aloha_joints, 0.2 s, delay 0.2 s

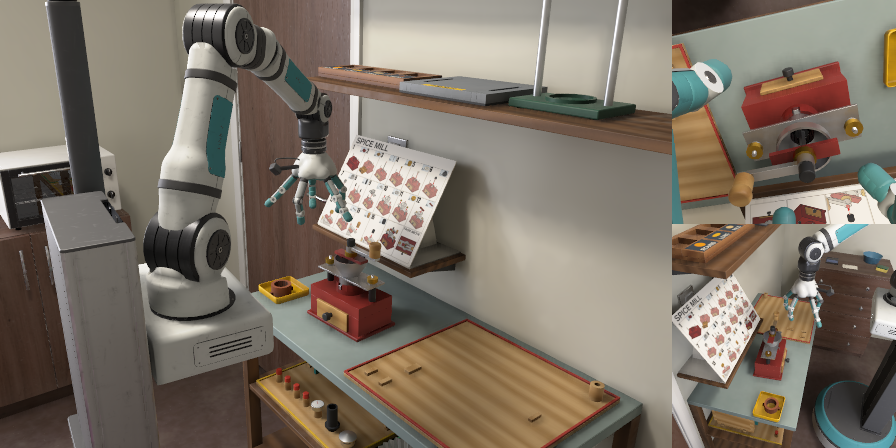R joints -37 16 105 0 59 6, 459 306 340, 1 0 -100, 86 52 1, 108, tips 0 -63 147, 112 -37 130, 37 50 147, -36 50 146, -112 -36 130. Torso joints 811. Camera -193 -948 818, 46 82 -34, 87 -49 0
[-0.654, 0.273, 1.838, -0.003, 1.024, 0.111, 0.69, 0.000, -0.063, 0.147, 0.112, -0.037, 0.130, 0.037, 0.050, 0.147, -0.036, 0.050, 0.146, -0.112, -0.036, 0.130, 0.811]

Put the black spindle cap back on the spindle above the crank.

[-0.685, 0.185, 1.905, -0.005, 1.052, -0.021, 0.91, 0.000, -0.081, 0.147, 0.113, -0.037, 0.129, 0.048, 0.065, 0.147, -0.047, 0.066, 0.147, -0.113, -0.036, 0.128, 0.811]
